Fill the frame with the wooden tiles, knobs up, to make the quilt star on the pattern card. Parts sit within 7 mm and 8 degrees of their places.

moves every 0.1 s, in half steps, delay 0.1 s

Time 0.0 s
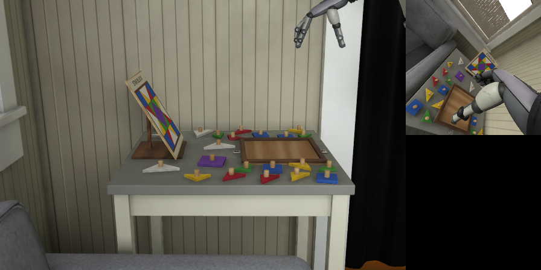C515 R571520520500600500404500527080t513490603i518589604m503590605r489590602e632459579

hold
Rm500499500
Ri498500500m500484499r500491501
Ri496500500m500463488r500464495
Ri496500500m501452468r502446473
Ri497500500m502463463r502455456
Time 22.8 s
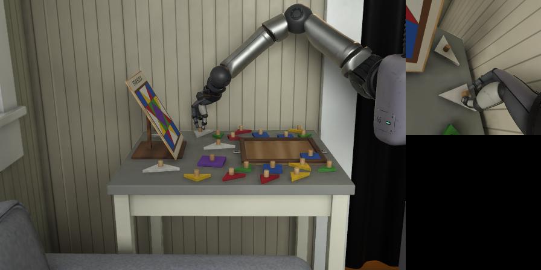C515 R498595623500600500438500579010t513523604i513555605m506537563r491534555e575507605

Rt500503500i501494500
Rt500504500i501494500
Ri500497500
Ri500496498m500500499
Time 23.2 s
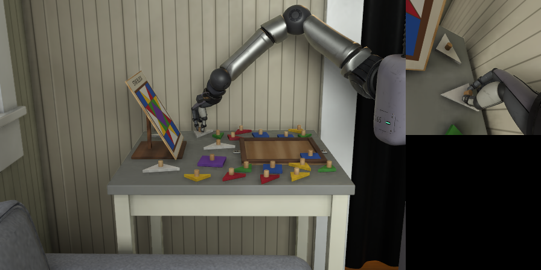C515 R497596623499600500438500579004t513526604i513549606m506537563r491534555e574508605

R502496501t500507498i501492497m500500497r500500498
R502484501t501508497i502491496
R503468499t501510497i502490497m500500497r500500497
R509454488500508500500t501509497m500500497
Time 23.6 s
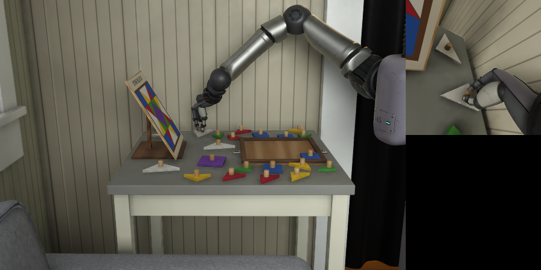C515 R497595623500600500438500579003t513527604i514548605m506537560r491534554e575507605

R517450477500516500500r500500498
R537454452501526498500i501491497m500500497r500500498e519460471
R556462429501532498500e520454458
R573472407501536498500m500500497r500500498e523450444
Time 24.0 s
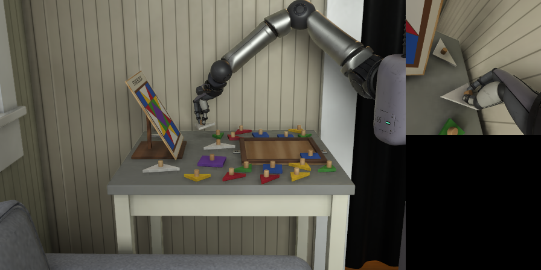C515 R500588620500600500444500583002t513527604i514548606m506537557r491534552e577503603

R583482396500538500500e522450436
R588490390500538500500m500500498r500501498e519456430
R591496387500538500500e518462430
R593498387501538498500m500501498r500501498e516468429
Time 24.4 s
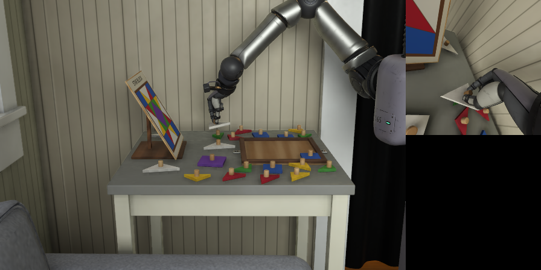C515 R512585604499600499463500593003t513527604i514548606m506537555r491534550e580495593

R594498385501538498500e515474431
R594498385501538498500e514478433
R592500385501538498500e514484433
R592500385500538500500r500501499e514486435
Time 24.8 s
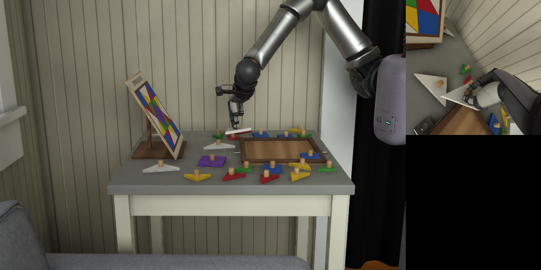C515 R527585586499600500483500599003t513527604i514548606m506538553r491535548e583490581

R592500383500538500500e514490435
R592498383498538499500e513494437
R590500384499538497500e512498438
R582502394499538497500e508502443
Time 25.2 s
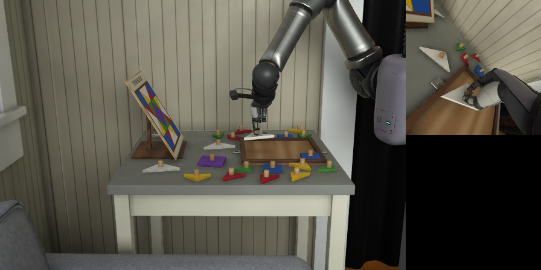C515 R541585567499600501505499600003t513527604i514548606m506538553r491536547e586487570

R573506407499538497500
R554514430498534499500e502508448
R534522453498528499500e502510449
R518528475498518499500e496512458
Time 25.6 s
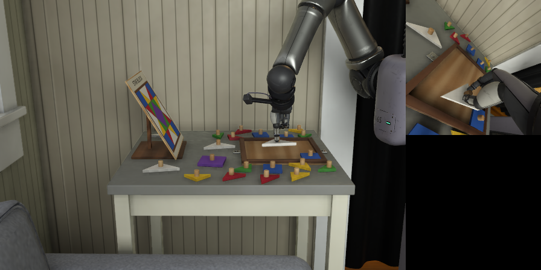C515 R554586551499600501527500596003t513527604i514548606m506538553r491536547e587488559

R509530488e489514472
R503524497
hold
hold
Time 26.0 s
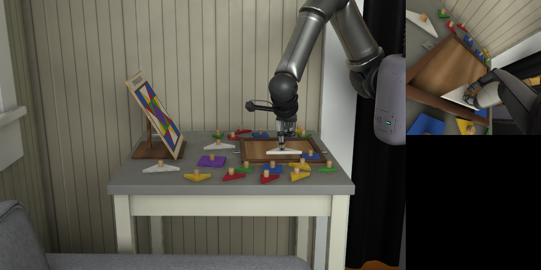C515 R556591549500600500533500594003t513527604i514548606m506538553r491536547e586490555

hold
hold
Rt502509498
hold
hold
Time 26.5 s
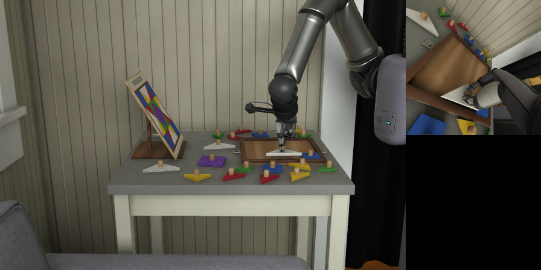C515 R556591549500600500533500594003t513527604i514548606m506538553r491536547e586490555

R500500500
hold
hold
R500506500500506500500
R500514500500508500500
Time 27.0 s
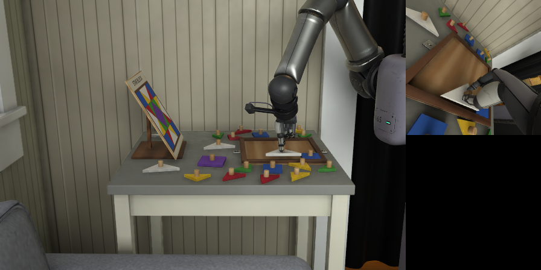C515 R555591549500600500533500594003t513527605i514548606m506538553r491536547e586490555

R501520496500508500500
R503518492
R503512492
R502506494
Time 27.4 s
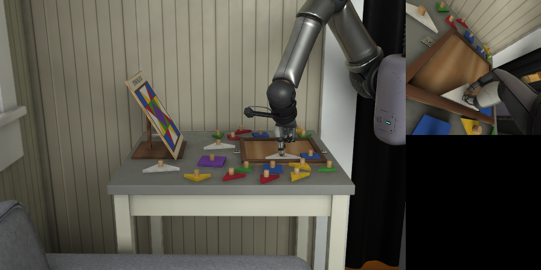C515 R556594548500600500537500593003t513527605i514548606m506538553r491536547e584492554

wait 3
Rt501504499i501495499
R501498498t500499500i500499500
R501496498t500498500i500501500
R501494498t500497500i500502499
R501482498t500496500i500504499
